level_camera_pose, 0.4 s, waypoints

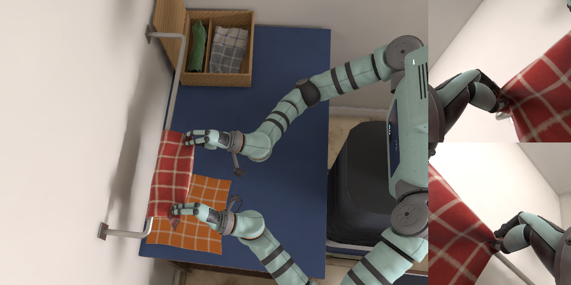R -164 1002 424, -97 22 8, -22 -98 2, 0, tips 12 30 104, 21 39 104, 3 41 105. L -189 1000 233, -96 21 15, 21 98 -2, 0, tips 12 -29 104, 15 -40 105, 3 -39 105. Base. Camera 1364, -8 92 38, 100 9 0
R459751356403522508478402502000t500500500i500500500m500500500 L453750308404521515521598498000t500500500i500500500m500500500 B500500500

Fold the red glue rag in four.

R468753357407536508464407504000t502516495i496493497m500495498 L462752309408535515535594496000t502488496i501511495m501504498
